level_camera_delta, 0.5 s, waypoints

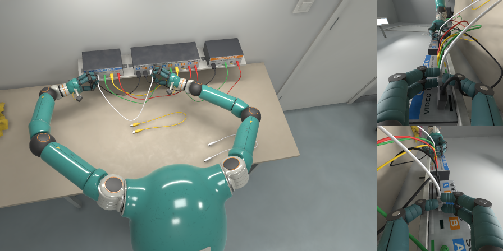R -72 1152 856, -96 -7 28, 7 -100 -1, 2, tips 0 -11 130, 12 8 130, -12 9 131. L -317 1153 805, 88 4 47, -4 100 0, 2, tips 0 11 129, 12 -7 129, -12 -9 131. Base. Camera 1347, 9 89 45, 100 -10 0

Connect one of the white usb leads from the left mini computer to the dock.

R501502503500498499498t500525479i500480487m500477484 L499501503500500500498t500476480i500519487m500521485 B501500500
